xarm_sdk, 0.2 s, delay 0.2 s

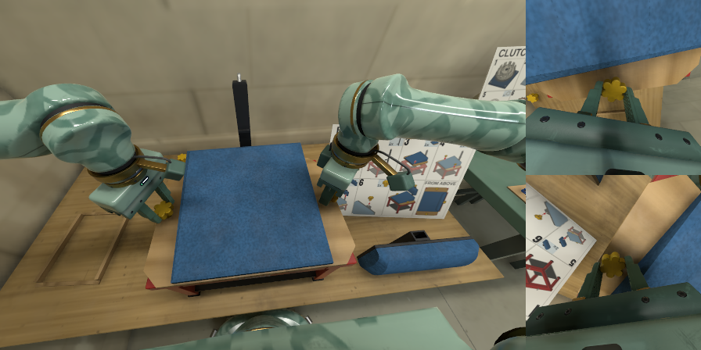R 380 -183 225, 1 -1 -100, -72 69 -1, 38. L 378 186 228, 0 -1 -100, -92 39 0, 35. Base. Camera 175 -9 568, 62 -7 -78, -11 -99 0
right.set_servo_cartesian([379.5, -183.3, 225.3, -179.2, -0.1, -133.6])
right.set_gripper_position(297)
left.set_servo_cartesian([378.0, 186.2, 228.1, -180.0, -0.3, -113.1])
left.set_gripper_position(274)
base.move(0.0, 0.0, 0.0)

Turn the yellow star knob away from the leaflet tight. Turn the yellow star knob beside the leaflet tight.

right.set_servo_cartesian([376.2, -181.5, 224.7, -179.7, 0.5, -180.0])
right.set_gripper_position(0)
left.set_servo_cartesian([379.2, 186.1, 228.7, -179.5, 0.2, -161.9])
left.set_gripper_position(213)
base.move(-0.2, 0.1, 0.0)
